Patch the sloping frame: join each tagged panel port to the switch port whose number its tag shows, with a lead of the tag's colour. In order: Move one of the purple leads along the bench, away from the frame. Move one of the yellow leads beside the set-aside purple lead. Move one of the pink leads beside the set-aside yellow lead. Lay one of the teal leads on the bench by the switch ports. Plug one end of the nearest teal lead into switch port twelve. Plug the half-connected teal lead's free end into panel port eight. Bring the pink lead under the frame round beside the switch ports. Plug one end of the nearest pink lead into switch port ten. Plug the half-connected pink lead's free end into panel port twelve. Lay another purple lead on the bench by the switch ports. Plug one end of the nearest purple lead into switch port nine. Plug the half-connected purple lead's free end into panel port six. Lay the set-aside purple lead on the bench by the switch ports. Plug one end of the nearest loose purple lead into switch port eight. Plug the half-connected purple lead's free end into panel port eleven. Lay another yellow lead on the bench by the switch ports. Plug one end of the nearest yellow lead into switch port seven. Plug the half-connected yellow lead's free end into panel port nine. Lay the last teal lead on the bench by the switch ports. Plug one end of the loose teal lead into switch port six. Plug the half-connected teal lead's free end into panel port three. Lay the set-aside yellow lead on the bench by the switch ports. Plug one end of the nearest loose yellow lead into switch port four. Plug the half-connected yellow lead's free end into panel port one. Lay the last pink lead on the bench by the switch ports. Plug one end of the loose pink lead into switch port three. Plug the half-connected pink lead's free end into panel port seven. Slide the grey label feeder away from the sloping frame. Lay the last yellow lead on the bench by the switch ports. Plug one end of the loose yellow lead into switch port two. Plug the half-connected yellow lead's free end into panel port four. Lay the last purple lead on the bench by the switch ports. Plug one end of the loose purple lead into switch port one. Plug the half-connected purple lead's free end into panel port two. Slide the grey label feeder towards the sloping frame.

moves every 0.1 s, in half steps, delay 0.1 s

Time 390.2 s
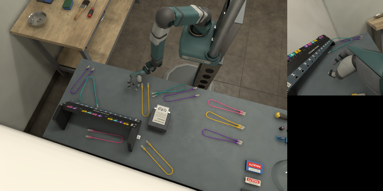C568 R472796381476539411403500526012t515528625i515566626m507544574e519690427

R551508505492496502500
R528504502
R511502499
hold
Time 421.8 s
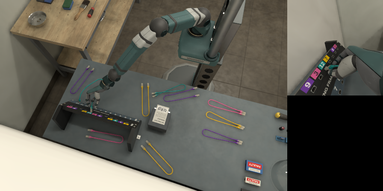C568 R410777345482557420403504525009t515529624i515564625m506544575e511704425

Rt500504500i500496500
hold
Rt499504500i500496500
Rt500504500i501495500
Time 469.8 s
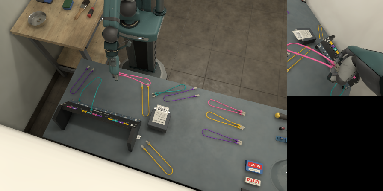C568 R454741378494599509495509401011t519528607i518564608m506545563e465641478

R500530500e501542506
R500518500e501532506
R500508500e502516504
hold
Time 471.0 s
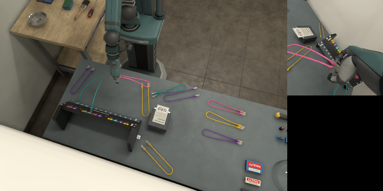C568 R454747378494599509495509401011t518528607i518564608m506545563e466650479

B492500500
B494500500
hold
hold
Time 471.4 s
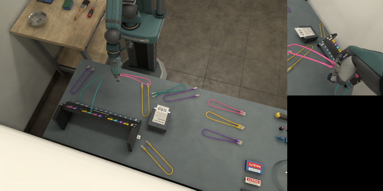C568 R455746381494599509495509401011t518528607i518564608m506545563e466650482

hold
hold
hold
hold
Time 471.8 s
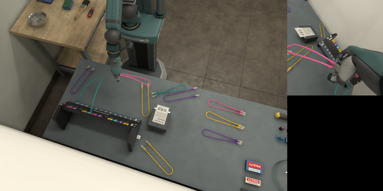C568 R454747381494599509495509401011t518528607i518564608m506545563e466650482

hold
R511494504500498500500
R526488508500494500500
R541480512500490500500
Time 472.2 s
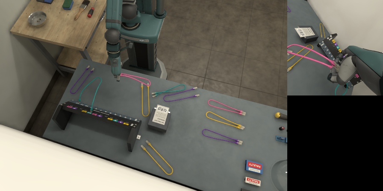C568 R455746381494599509496509400011t518528607i518564608m506545563e466650482

R553474515500486500500
R567468519500482500500
R581464522500478500500
R592460525500476500500
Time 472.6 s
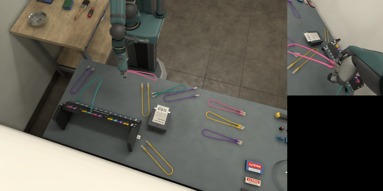C568 R465741384493599508505509401011t518528607i518564608m506545563e467650489

R597456527502474499500
R600454528502474499500
R601454527499472498500
R602454529499472498500
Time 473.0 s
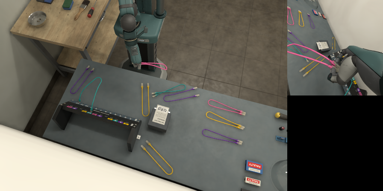C568 R483732389491599507523509403011t518528607i518564608m506545563e466650496

R602454529502472499500
R602456529502472499500
R604456528502472499500
R605454530499472498500
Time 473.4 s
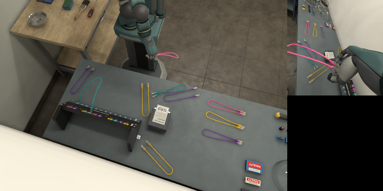C568 R502723395490599505542509410011t518528607i518564608m506545563e463650499

R603454531499472498500
R596458530502474499500
R590462526502478499500
R577468523501482497500
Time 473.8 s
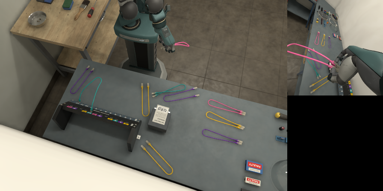C568 R521714401489599503559509420011t518528607i518564608m506545563e462650496

R566474522499484498500
R548480517500488500500
R535486512502492499500
R521492508
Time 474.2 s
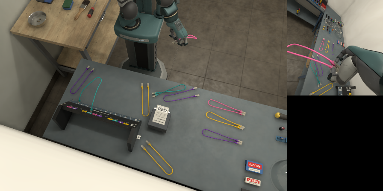C568 R534708405489599502568509427011t518528607i518564608m506545563e464650492

hold
hold
hold
hold
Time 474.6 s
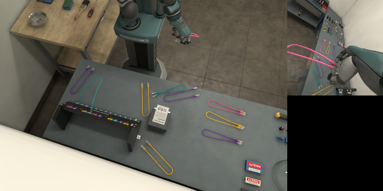C568 R537707405489599502569509428011t518528607i518564608m506545563e464650491

B500500499
B500500495
B500500489
B500500481
B500500474
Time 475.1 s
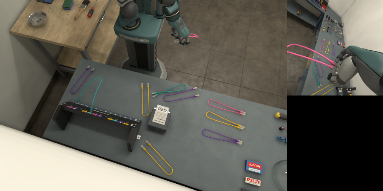C568 R535707404489599502568509427011t518528607i518564608m506545563e464650492

R497500499 B500500467
B500500461
B500500455
B500500449
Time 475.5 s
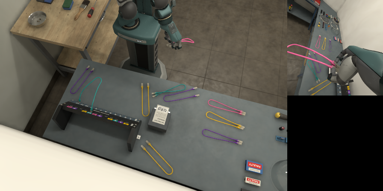C568 R524707398490599503560509421011t518528607i518564608m506545563e463650492

B500500443
B500500438
B500500433
B500500429
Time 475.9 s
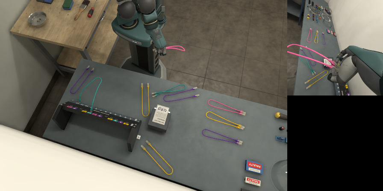C568 R506707391490599505546509412011t518528607i518564608m506545563e462650494

B500500425
R497500499 B500500421
B500500418
B500500416
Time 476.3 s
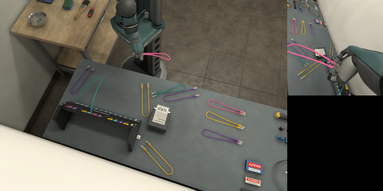C568 R481707386492599507525509404011t518528607i518564608m506545563e460650496

B500500414
B500500412
B500500411
B500500411
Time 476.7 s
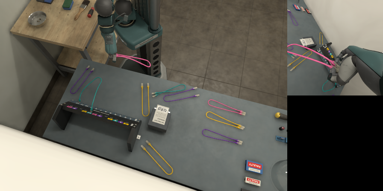C568 R452707387494599509501509400011t518528607i518564608m506545563e459650499

R500498500500500500500 B500500411
B500500412
B500500413
Ri501492496 B500500415
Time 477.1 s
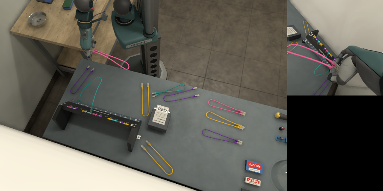C568 R423707396496599510475509404011t518528607i518564608m506545563e458650502

R501500502 B500500418
B500500422
B500500425
B500500428
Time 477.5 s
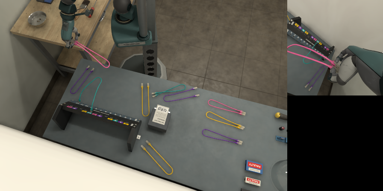C568 R400707410499599511454509412011t518528607i518564608m506545563e459650505

B500500433
B500500439
B500500444
B500500449
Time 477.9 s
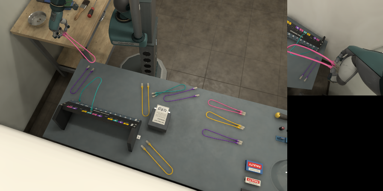C568 R384707425501599511438509422011t518528607i518564608m506545563e460650508

B500500455
B500500461
R502500499 B500500468
B500500475
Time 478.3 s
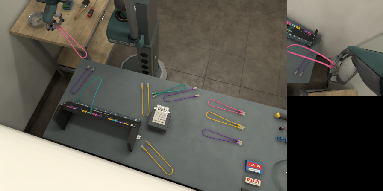C568 R375707437502599511428509431011t518528607i518564608m506545563e461650509

B500500481
B500500488
Rt499505497
hold
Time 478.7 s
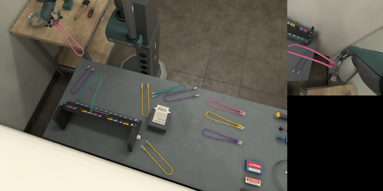C568 R372707442503599511425509434011t518528607i518564608m506545563e461650510

hold
B500500500
R501500497500498500500
R506502489500492504500
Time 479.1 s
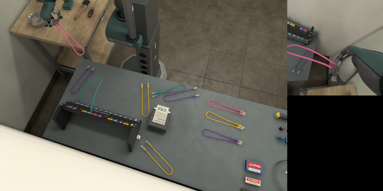C568 R372707442503599511425509434011t517528607i518564608m506545563e461650510

R511504477502486508500
R518504467501478511500
R523506456502470514500
R534508444502462519500
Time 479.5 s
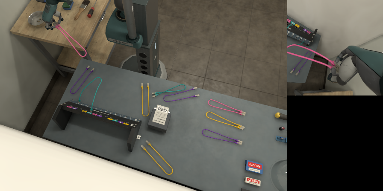C568 R374708437495599511433505426011t517528607i518564608m506545563e461650510

R540508435502456523500
R550508428501452526500
R557508424500450529500
R564508425500450529500
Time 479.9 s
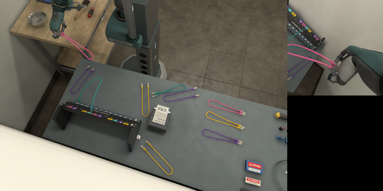C568 R381710424475596509460498408011t517528607i518564608m506545563e462650512

R569506426499448531500
R574504427499448531500
R579504432497450532500
R584502434496450533500
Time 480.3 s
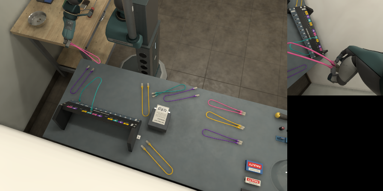C568 R392710411456590498492493401011t517528607i518564608m506545563e462650514

R590500438494450534500
R594498442494450534500
R597498448492452535500
R602500454490452536500
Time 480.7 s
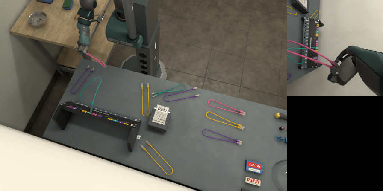C568 R410710396438574473533493406011t517528607i518564608m506545563e461650517

R603512460489454534500
R593538467490460531500
R577566475490468525500
R552590484494480516500
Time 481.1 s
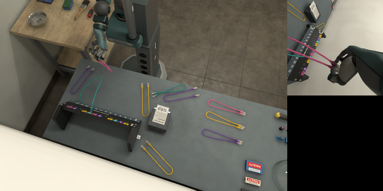C568 R429714388434556449560499420011t517528607i518564608m506545563e459650518

R532604492497488508500
R514608498
R506610499
R502610499
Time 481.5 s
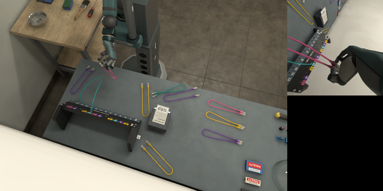C568 R434735386435551443566501425011t517528607i518564608m506545563e457650506

R502610499
R500608500
R497604499
R495602498500502500500
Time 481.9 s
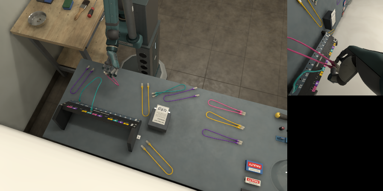C568 R434758386435551443566500425011t517528607i518564608m506545563e454652486

R493600494
R492598488
R491594482500502500500
R489590476
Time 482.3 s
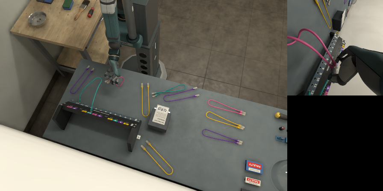C568 R433776384435551444565500424011t517528607i518564608m506545563e451662463

R487586473500502500500
R486584471500502500500
R486580471
R488568475i501493497
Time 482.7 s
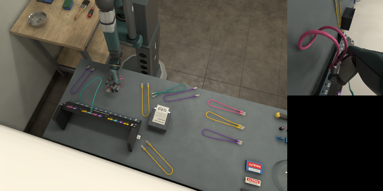C568 R429797378434551445564500423010t517529606i518563607m506545563e447677445

R492556477500502500500t501505498i501495499
R494542483t501503500i500498501
R496534486t501500501i500499502
R499528487t501500501i500499501m500500501
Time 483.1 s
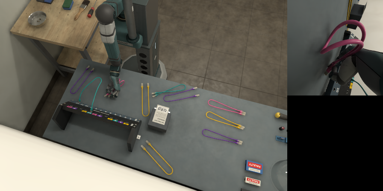C568 R427808374433551446563500422002t517534604i519557606m506545563e445689436

R499522489t501501500i500498500
R499512494t500503500i500497499
Ri501496499
Rt502503500i501495498m500500499
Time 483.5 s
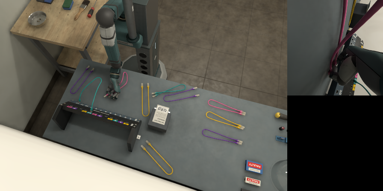C568 R427811372433551446563500422000t516535604i519557607m506545564e445693434

Rt502503499
Rt503504499i501494498
hold
R500500500
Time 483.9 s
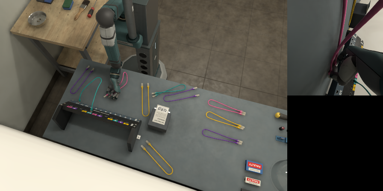C568 R427811372433551446563500422000t516536604i519556607m507545563e445693434

Ri501494497
hold
hold
R500500500
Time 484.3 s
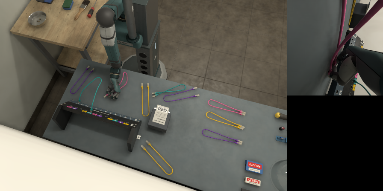C568 R427810372433551446563500422000t516535605i519556607m507545563e445693434

hold
hold
hold
Rt501503499i500496498
R499504498t500501499i500499499
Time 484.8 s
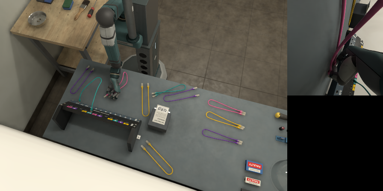C568 R427810372433551446563500422000t517535605i519556607m507545563e445693434

R499508498t500499500i500501500
Rt500496501i500503500
Rt501494502i500505500
Rt502491502i499508500m500499505
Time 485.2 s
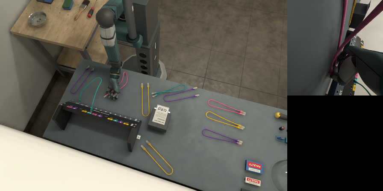C568 R427811372433551446563500422001t515535604i519558607m507545563e445693434

Rt503491502m500498507
Rt504491503m500499509
Ri500501501
Rt505494503m500501504
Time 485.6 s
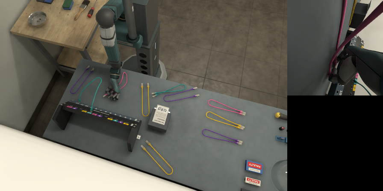C568 R427811372433551446563501422011t515529605i518565607m507543569e445693434

R501502502m500500503
R501496502t506495503
R501488502t505496502
R501480502502500499500t505497501
